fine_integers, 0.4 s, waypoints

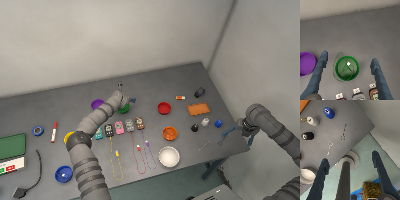R 435 -385 193, 0 0 -100, -42 -91 0, 124. L 803 206 95, 58 -8 -81, -21 -98 -6, 124. Camera 19 162 1227, 56 -9 -83, -10 -99 4
43484,-38506,19274,30646,-6820,-2,12400,80270,20621,9547,29598,-3409,9655,12355

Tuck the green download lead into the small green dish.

43496,-38489,19275,30645,-6823,-1,12400,81353,24352,6908,27990,3705,10598,9555
